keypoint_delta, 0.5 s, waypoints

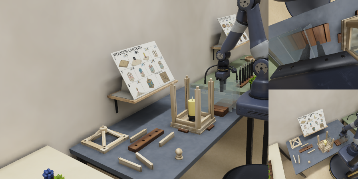R 513 592 1649, 0 100 0, -66 0 -75, 26. Base. Camera 1462, -3 31 95, 100 9 0

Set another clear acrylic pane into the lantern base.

R500500500484500481517500520 B500500500
